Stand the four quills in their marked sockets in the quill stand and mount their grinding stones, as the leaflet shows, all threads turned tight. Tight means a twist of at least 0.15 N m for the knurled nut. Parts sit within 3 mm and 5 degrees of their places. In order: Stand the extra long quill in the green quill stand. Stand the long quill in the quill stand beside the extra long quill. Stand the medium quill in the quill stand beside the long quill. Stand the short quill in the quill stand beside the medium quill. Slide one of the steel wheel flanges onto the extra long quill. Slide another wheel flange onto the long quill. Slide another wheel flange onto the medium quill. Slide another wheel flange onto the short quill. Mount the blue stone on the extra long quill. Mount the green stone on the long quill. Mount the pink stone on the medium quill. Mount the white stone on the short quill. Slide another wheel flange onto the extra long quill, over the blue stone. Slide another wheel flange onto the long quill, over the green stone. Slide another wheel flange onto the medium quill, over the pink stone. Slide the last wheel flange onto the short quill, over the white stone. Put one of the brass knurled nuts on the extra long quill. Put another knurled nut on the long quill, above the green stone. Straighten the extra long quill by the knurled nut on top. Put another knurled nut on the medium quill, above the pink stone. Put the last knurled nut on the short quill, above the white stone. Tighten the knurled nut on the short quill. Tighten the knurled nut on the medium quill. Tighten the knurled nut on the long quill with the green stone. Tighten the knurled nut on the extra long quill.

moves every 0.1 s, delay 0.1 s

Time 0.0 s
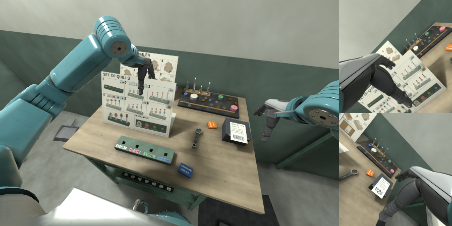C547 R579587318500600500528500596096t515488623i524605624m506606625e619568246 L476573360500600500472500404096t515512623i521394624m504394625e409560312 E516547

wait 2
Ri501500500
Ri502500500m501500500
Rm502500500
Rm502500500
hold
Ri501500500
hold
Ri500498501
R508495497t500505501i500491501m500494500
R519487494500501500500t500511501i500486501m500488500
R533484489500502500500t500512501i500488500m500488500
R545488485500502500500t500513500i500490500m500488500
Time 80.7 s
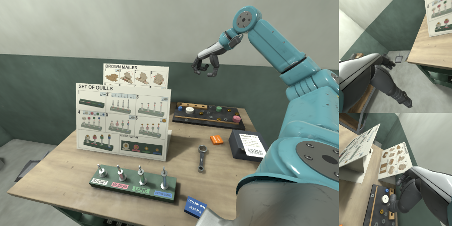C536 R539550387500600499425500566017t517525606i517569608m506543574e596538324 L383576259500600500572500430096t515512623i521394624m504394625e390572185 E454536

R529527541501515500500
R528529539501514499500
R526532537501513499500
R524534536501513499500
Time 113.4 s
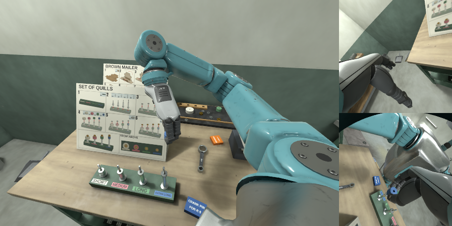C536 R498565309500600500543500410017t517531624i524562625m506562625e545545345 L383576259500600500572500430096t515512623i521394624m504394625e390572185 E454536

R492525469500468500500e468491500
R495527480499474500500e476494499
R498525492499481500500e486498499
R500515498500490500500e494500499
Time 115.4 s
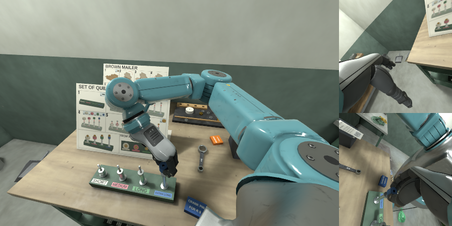C536 R495582300502600500576498435017t516530624i524562625m506562625e534543345 L383576259500600500572500430096t515512623i521394624m504394625e390572185 E454536

R500500500
hold
hold
hold
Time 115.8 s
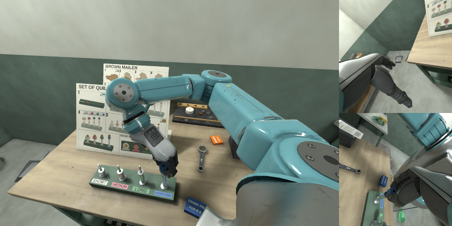C536 R495582300502600500576499435017t516530624i524562625m506562625e534543344 L383576259500600500572500430096t515512623i521394624m504394625e390572185 E454536

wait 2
R500499500499500500500
R500499500498500500500
R501501501497500500500
R501503501
R500505500
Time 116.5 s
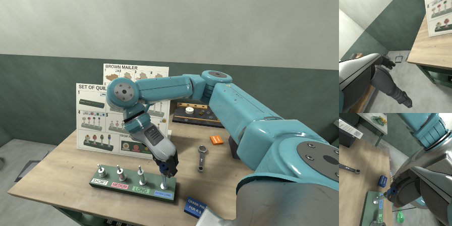C536 R495583300502600497576496435017t516530624i524562625m506562625e535544345 L383576259500600500572500430096t515512623i521394624m504394625e390572185 E454536

R500506500
R500506500
R500506500
R500506500
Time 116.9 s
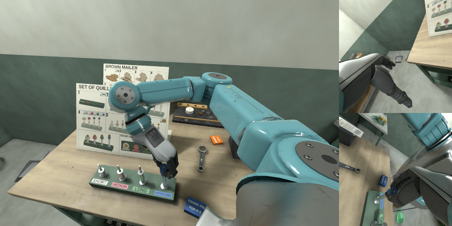C536 R495585300502600497576496435017t516530624i524562625m506562625e535545345 L383576259500600500572500430096t515512623i521394624m504394625e390572185 E454536

R500505500
R500505500
hold
hold
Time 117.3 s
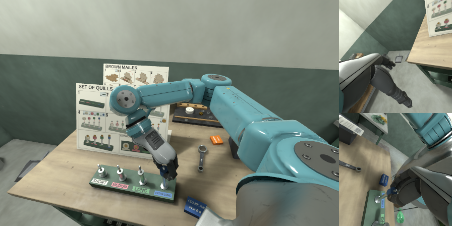C536 R495587300502600497576496435017t516530624i524562625m506562625e535546345 L383576259500600500572500430096t515512623i521394624m504394625e390572185 E454536

R500500500
Ri499493498m499492496
Rt500511497i499494498m499494497
R500499500t500504499i500498499m500498499
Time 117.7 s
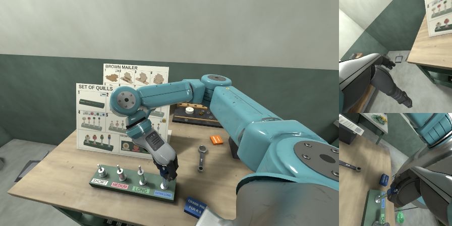C536 R495587300502600497576496435017t516530624i524562625m506562625e535546345 L383576259500600500572500430096t515512623i521394624m504394625e390572185 E454536

R500498500t500499500i500501500m501501501
R500497500t500499500m501502500
R500494500t500499500i500502500m500502500
R500482500500501500500t500498500i500503500m500502500
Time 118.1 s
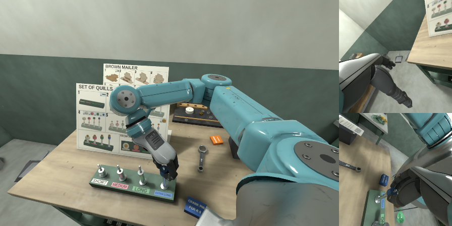C536 R495586300502600497576497435021t515528624i524564625m506564625e535545345 L383576259500600500572500430096t515512623i521394624m504394625e390572185 E454536

R500469501500504500500t500495500i500506500m500506500
R503463509500515500500t500490500i500510500m500511500
R508465520500526500500i500509500e535481501
R514478534500532500500
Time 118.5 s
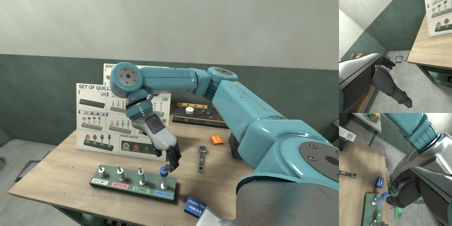C536 R497572304501600497561497421039t515520624i524573625m506574625e543539345 L383576259500600500572500430096t515512623i521394624m504394625e390573185 E454536

R518491544500534500500
R520501549500534500500
R520506550501534500500
R520508549501533500500
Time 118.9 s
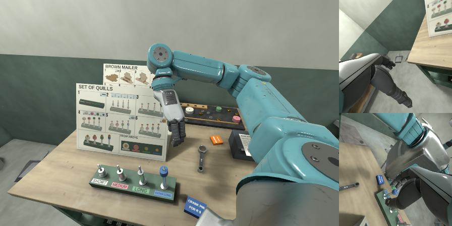C536 R505571324499600497515497401043t515518624i524576625m506576625e565540342 L383576259500600500572500430096t515512623i521394624m504394625e390573185 E454536

R519508549501533499500
R519508550501533499500
R519508550501533500500
R520509549501533500500
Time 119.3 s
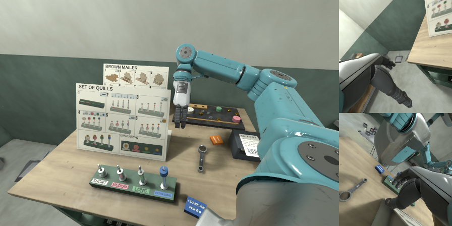C536 R513574345498600497466497406043t515518624i524576625m506576625e577541337 L383576259500600500572500430096t515512623i521394624m504394625e390573185 E454536

R520509549501534499500
R521508549501534499500
R521508549501533500500
R522509548501533500500
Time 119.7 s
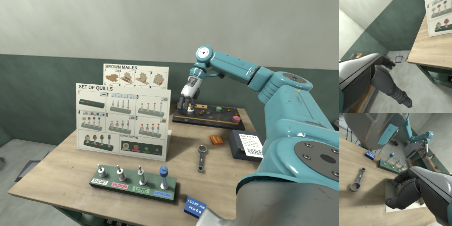C536 R522578366498600498425497434043t515518624i524576625m506576625e583541334 L383576259500600500572500430096t515512623i521394624m504394625e390573185 E454536

R524510547501534499500
R525510546501534499500
R527511544501533500500
R529512543501533500500
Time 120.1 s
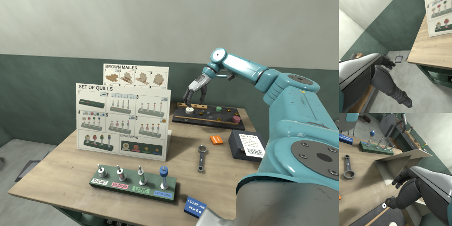C536 R532582384498600499404498472043t515518624i524576625m506576625e585542332 L383576259500600500572500430096t515512623i521394624m504394625e390573185 E454536

R531513542501534499500
R533513539501534499500
R536514535501533499500
R540515530501533500500
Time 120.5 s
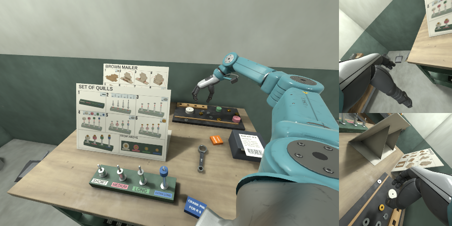C536 R548588402499600500404499527043t515518624i524576625m506576625e588542331 L383576259500600500572500430096t515512623i521394624m504394625e390573185 E454536

R543517526500534500500
R545517522500534499500
R544518520501534499500
R540521518501534499500
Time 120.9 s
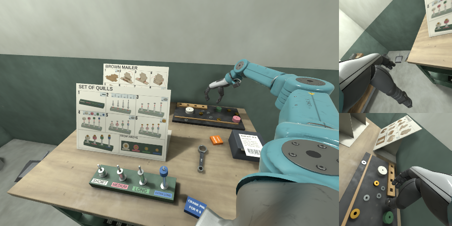C536 R567595412500600500429500570043t515518624i524576625m506576625e592542327 L383576259500600500572500430096t515512623i521394624m504394625e390573185 E454536

R534525516500533500500
R522528511500528500500
R510527505500521500500
R501518501501512500500
